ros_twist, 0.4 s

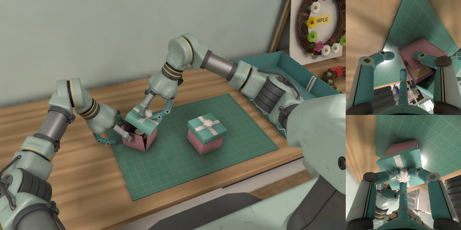R 604 -38 929, 2 45 -89, -100 4 0, 27, tips 0 -22 146, 19 10 147, -18 10 146. L 605 55 857, -1 -51 -86, 86 -44 25, 48, tips 0 34 146, 27 -15 145, -27 -16 145. Base. Camera -19 199 1540, 65 -34 -68, -41 -91 7

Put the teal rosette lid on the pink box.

right_twist: {linear: {x: 0.000, y: 0.005, z: 0.001}, angular: {x: 0.00, y: 0.00, z: 0.00}}
right_gripper: {position: 0.012}
right_thumb: {thumb_x: 0.000, thumb_y: 0.000, thumb_z: 0.000}
right_index: {index_x: 0.000, index_y: 0.000, index_z: 0.000}
right_middle: {middle_x: 0.002, middle_y: -0.001, middle_z: -0.003}
left_twist: {linear: {x: 0.002, y: -0.004, z: -0.001}, angular: {x: -0.04, y: -0.01, z: 0.02}}
left_gripper: {position: 0.042}
left_thumb: {thumb_x: 0.000, thumb_y: -0.008, thumb_z: 0.001}
left_index: {index_x: -0.006, index_y: 0.003, index_z: 0.003}
left_middle: {middle_x: 0.008, middle_y: 0.003, middle_z: 0.002}
cmd_vel: {linear: {x: 0.000, y: 0.000}, angular: {z: 0.000}}
